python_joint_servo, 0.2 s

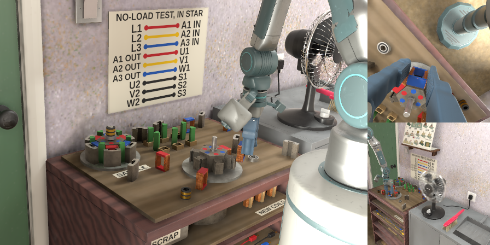R joints 24 31 133 1 15 -47, 384 -159 99, 1 0 -100, -36 93 0, 37. Torso joints 304. Camera -204 929 604, 56 -75 -34, -79 -61 6
arm.servo_j([0.426, 0.540, 2.326, 0.016, 0.265, -0.812])
arm.gripper.move(0.037)
torso.move(0.304)

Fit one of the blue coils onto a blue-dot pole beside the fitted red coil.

arm.servo_j([0.439, 0.606, 2.325, 0.027, 0.199, -0.826])
arm.gripper.move(0.028)
